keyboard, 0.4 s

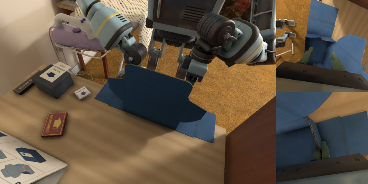R -11 548 413, -9 98 -20, -91 0 41, 3. L 190 404 348, -12 98 -17, -37 -20 -91, 58. Base. Camera 565, 3 78 63, 100 -4 0

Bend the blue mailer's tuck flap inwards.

R> x3 L> a28 r84 s6 k8 q1 j2
